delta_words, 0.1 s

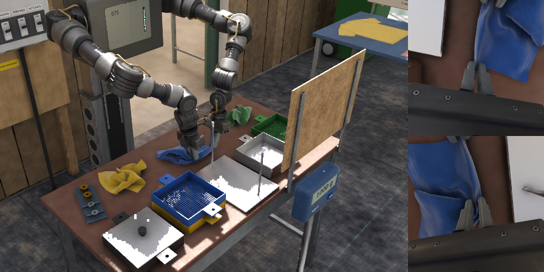R -32 1019 1399, 13 98 14, 72 0 -70, 12. L 47 1018 1480, -13 98 -14, -71 0 70, 7. Base. Camera 1049, 0 55 83, 100 -1 0

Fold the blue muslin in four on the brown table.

R left 3 up 9 away 1 tipnear 1 cw 1 tipleft 1 open 16 L left 1 up 9 away 2 tipaway 1 ccw 1 open 19 B500500500
